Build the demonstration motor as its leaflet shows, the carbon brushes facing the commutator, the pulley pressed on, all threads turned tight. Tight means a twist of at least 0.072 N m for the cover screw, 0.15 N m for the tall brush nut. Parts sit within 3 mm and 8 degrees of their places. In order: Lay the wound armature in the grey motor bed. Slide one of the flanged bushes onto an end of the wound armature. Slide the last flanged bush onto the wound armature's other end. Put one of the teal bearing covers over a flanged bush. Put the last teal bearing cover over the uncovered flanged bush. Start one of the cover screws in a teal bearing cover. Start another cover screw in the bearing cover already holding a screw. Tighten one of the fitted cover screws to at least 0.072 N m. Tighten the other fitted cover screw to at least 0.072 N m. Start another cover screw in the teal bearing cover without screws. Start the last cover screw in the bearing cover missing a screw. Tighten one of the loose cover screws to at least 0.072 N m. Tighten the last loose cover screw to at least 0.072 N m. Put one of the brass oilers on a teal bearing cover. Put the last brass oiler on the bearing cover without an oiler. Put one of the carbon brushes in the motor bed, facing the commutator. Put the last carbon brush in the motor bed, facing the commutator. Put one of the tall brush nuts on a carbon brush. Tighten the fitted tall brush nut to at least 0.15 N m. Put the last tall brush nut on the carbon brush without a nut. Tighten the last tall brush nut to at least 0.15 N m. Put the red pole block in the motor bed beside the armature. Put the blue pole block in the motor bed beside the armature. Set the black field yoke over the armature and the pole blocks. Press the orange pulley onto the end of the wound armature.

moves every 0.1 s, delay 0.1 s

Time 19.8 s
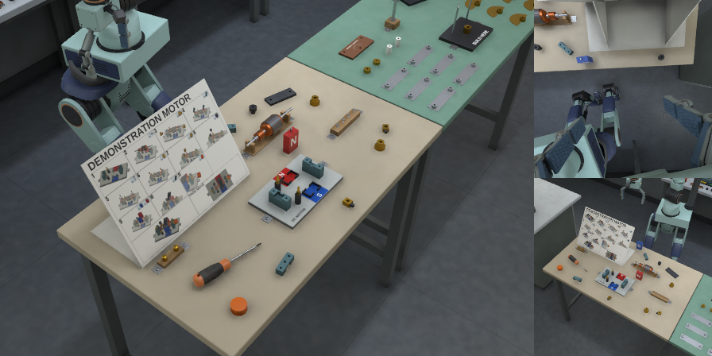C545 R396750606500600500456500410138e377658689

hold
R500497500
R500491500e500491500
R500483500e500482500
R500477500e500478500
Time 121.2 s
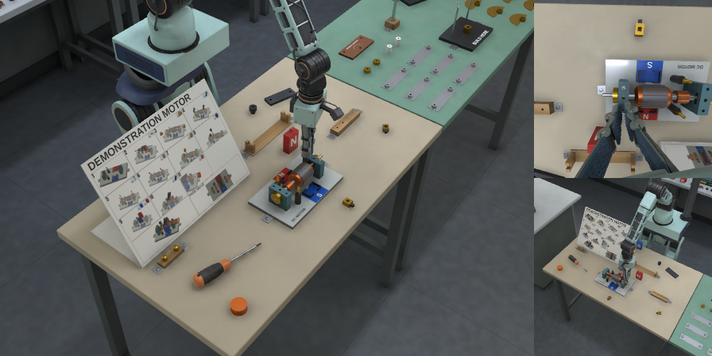C545 R525804582500600502453501412008e486667621

R500500499499558501500
R500500499500558501500e515506520
R500500499499557501500
R500500499499558501500
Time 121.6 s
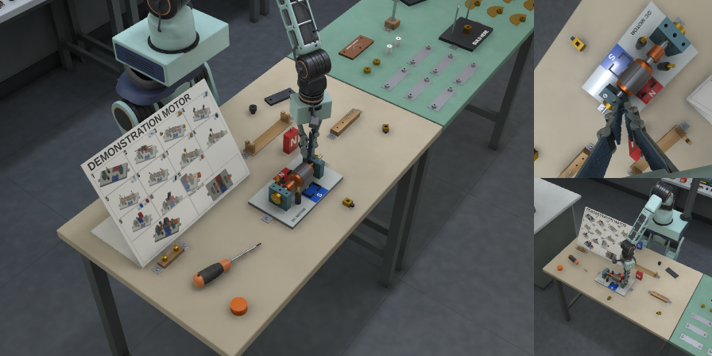C545 R525804582500600502402500480008e492669629

R500500499499557500500
R500500499499557500500
R500500499499557501500
R500500499499556501500
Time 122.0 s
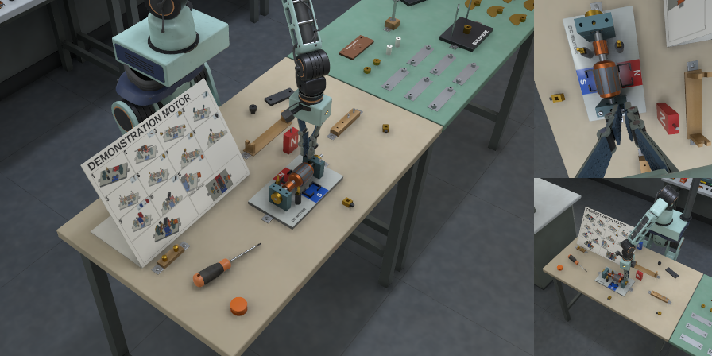C545 R525804582500600501423499563008e497672636

R500500499499557501500
R500500499500558501500
R500499499500559500500e514514518
R500499499499554500500
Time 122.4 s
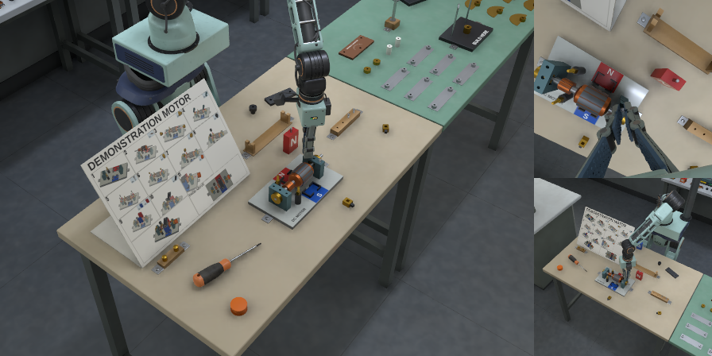C545 R525804582500600502510498599008e504679645

R500499499499533501500
hold
hold
hold
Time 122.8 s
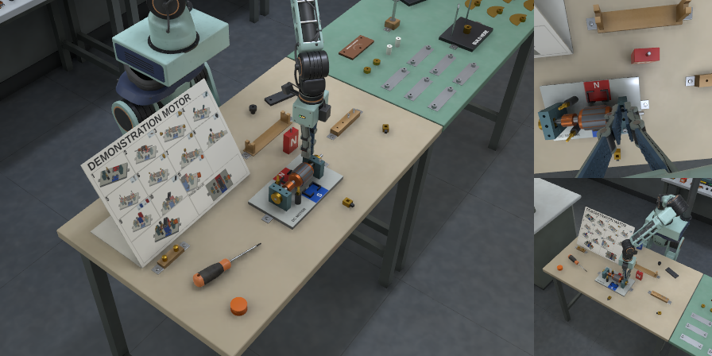C545 R525804582500600501549499587008e506681648

R500499499499488500510
R500498499500474500508
R500498500500460500500
R499500501500448500500
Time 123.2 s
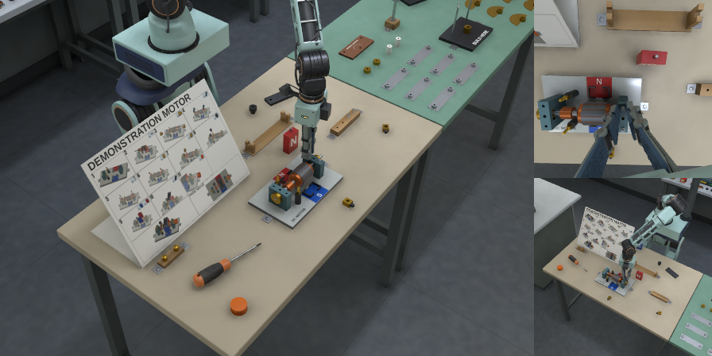C545 R526804581500600501532499595018e505679646

R499501501500443500500
R499501500500443500500
R500500500501442500500
R500499501501443500500
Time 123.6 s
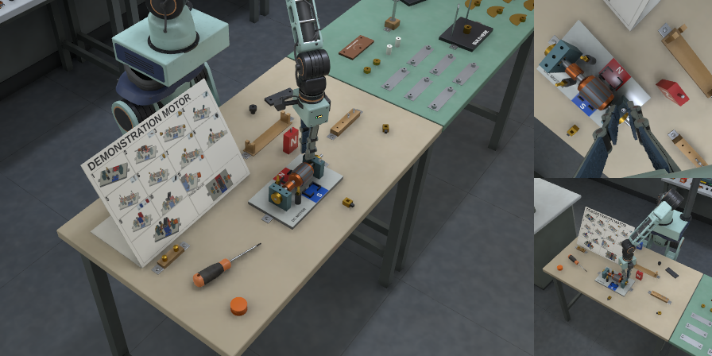C545 R525804581499600500451499587017e500674640

R500500500500443500500
R500500500500442499500e488493485
R500500500501442499500
R499500501501442500500
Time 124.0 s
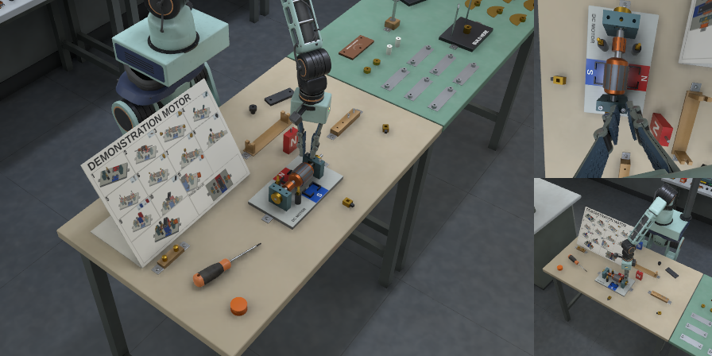C545 R525804581500600500402500518016e495670633

R500500500500443500500
R500500500500443500500
R500500500500443500500
R500500500501443500500
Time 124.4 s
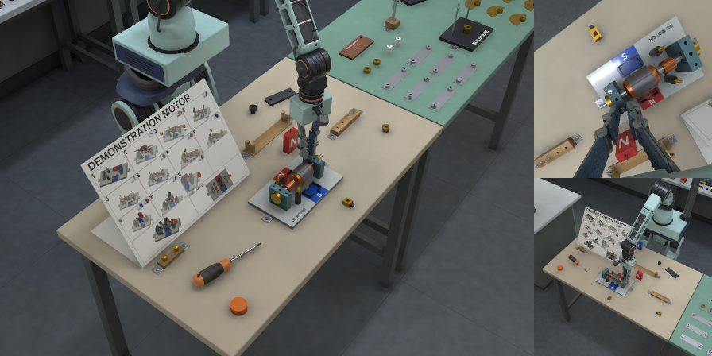C545 R525804582499600501424500435016e489668626

R500500500501444500500
R500500500500443499500
R500500500500442499500
R500500500500443500500
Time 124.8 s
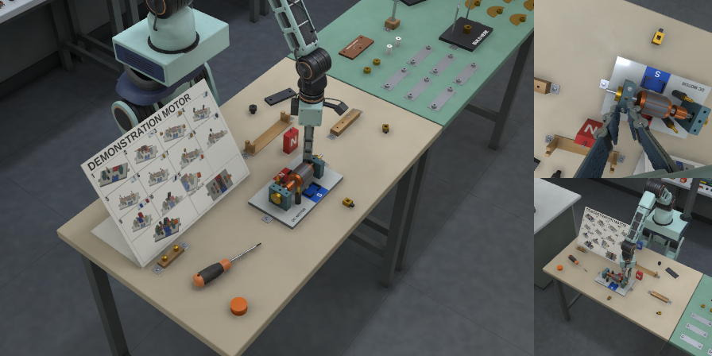C545 R525804582499600501502501400016e483667618

R500500500501442500500
R500500500501443500500e489502485
R499500500500442500500
R500500500500442500500
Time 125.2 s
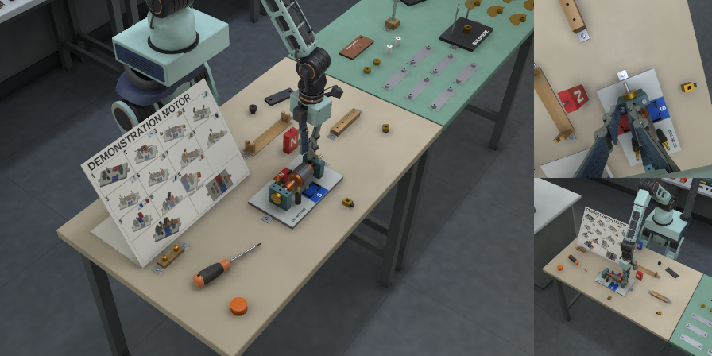C545 R525804582499600501578501437016e477667611

R500500500501444500500
R500501500501443499500
R500501500501442499500
R499501500500447500500
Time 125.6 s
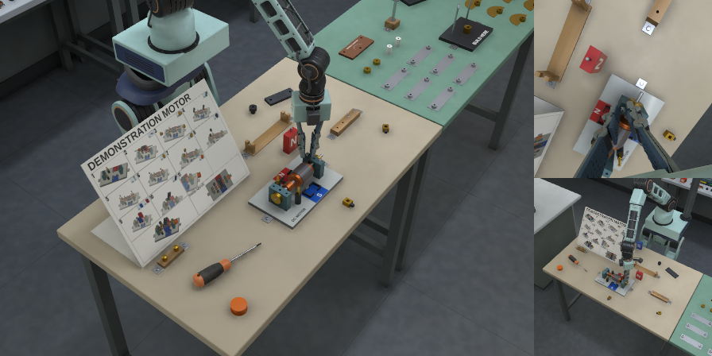C545 R525804582499600501598501521016e472669604

R500500500500467500500
R500500500500488500500
hold
hold
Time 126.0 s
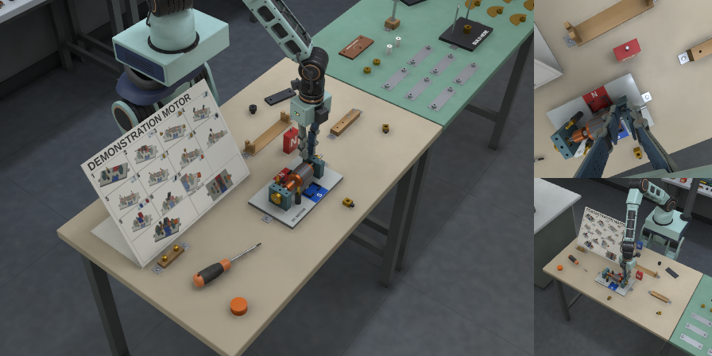C545 R525804582499600500575501566016e468671599

R500501501500512500484
R501501501500526499500
R501500501500541500500
R500500500500552500500
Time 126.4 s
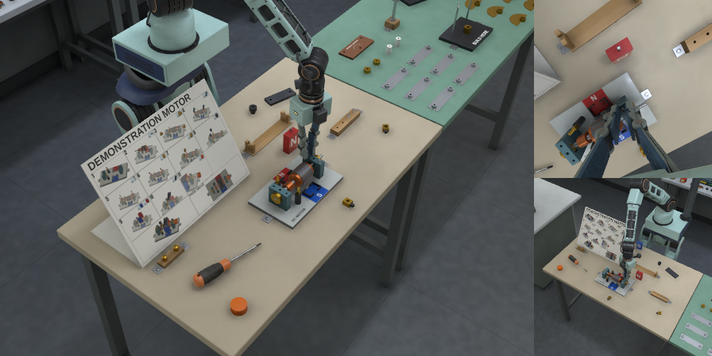C545 R526804582500600500586500551009e469670601

R500500500500557500500
R500500500500558501500e516495519
R500500500500557501500
R500500500499557501500
